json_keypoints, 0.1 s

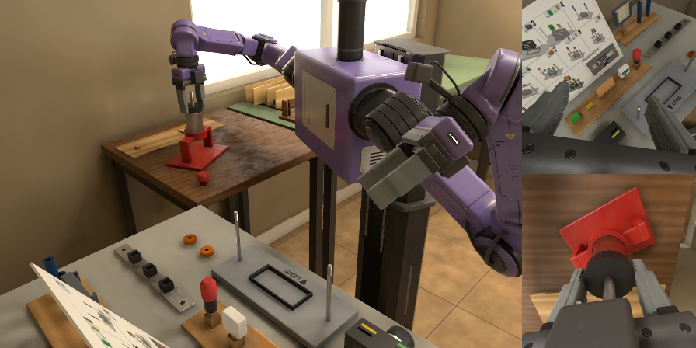R 387 -371 175, 0 0 -100, 84 55 0, 59. L 259 489 294, 79 -11 -60, -36 -87 -32, 94. Base. Camera 541 941 577, -24 -86 -44, -96 29 -4
{"right": {"points": [386.6, -371.0, 295.5, 353.8, -392.6, 175.5, 419.6, -349.4, 175.5]}, "left": {"points": [163.6, 502.4, 366.6, 237.8, 439.6, 276.1, 279.2, 539.3, 312.6]}, "base": [0.0, 0.0, 0.000]}

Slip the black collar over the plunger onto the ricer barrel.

{"right": {"points": [386.6, -370.9, 292.4, 349.3, -370.5, 172.4, 424.1, -371.4, 172.4]}, "left": {"points": [164.2, 502.2, 366.7, 238.4, 439.4, 276.1, 279.8, 539.1, 312.6]}}
